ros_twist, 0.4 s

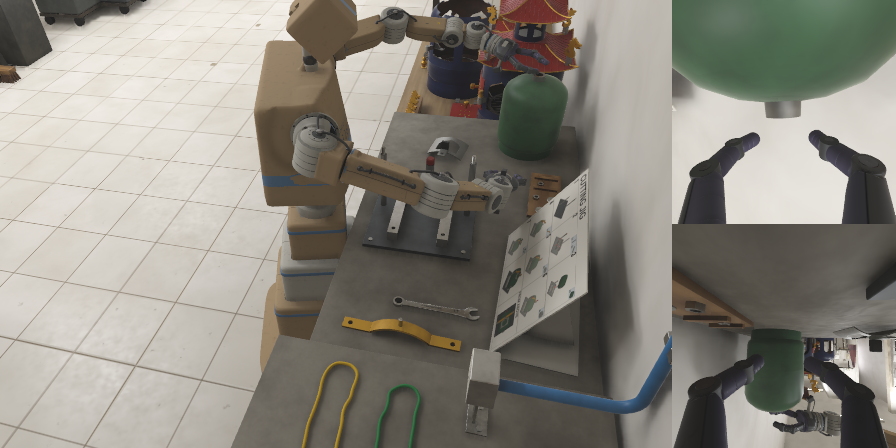R 586 -12 74, 38 84 -38, -91 41 1, 44, tips 0 -31 146, 0 30 146. L 725 250 293, 74 -64 -21, 65 76 0, 54, tips 0 36 146, 0 -35 147. Base. Camera 100 -1340 1066, -2 76 -65, 100 -2 -6

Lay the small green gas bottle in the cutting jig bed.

right_twist: {linear: {x: -0.001, y: 0.002, z: -0.003}, angular: {x: 0.00, y: 0.00, z: 0.00}}
right_gripper: {position: 0.044}
right_thumb: {thumb_x: 0.000, thumb_y: 0.000, thumb_z: 0.000}
right_index: {index_x: 0.000, index_y: 0.000, index_z: 0.000}
left_twist: {linear: {x: 0.000, y: 0.001, z: -0.001}, angular: {x: 0.01, y: -0.01, z: 0.01}}
left_gripper: {position: 0.055}
left_thumb: {thumb_x: 0.000, thumb_y: 0.000, thumb_z: 0.000}
left_index: {index_x: 0.000, index_y: 0.000, index_z: 0.000}
cmd_vel: {linear: {x: 0.000, y: 0.000}, angular: {z: 0.000}}
